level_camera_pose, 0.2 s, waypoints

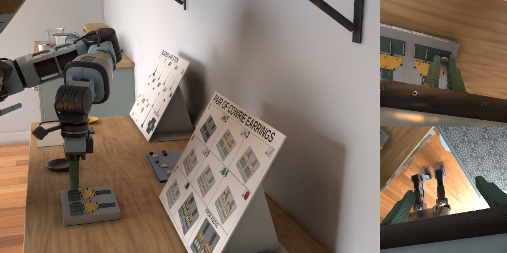R -459 278 1005, 0 100 0, -25 0 -97, 110. L -298 482 1293, -7 100 -3, -26 1 96, 14. Base. Camera 530, 0 26 97, 100 2 0
R385569501500600500475500403110 L426621573493600497474501596014 B500500500

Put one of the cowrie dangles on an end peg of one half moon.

L426622574493600498474500596010
